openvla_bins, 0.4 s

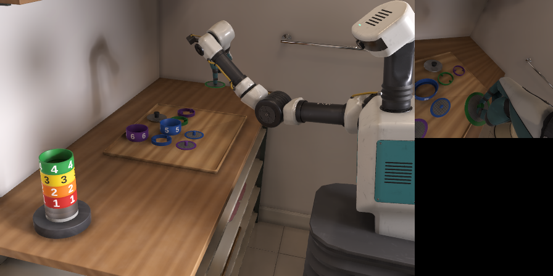R 30 -214 1672, -3 90 44, 6 -44 90, 1, tips 15 34 124, 16 56 126, 7 45 63, -10 43 56, -22 42 51. Base. Camera 1543, 4 -91 -42

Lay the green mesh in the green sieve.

128 128 128 128 128 128 0 128 128 128 128 128 128 128 128 128 128 128 128 128 128 128 131 126 142
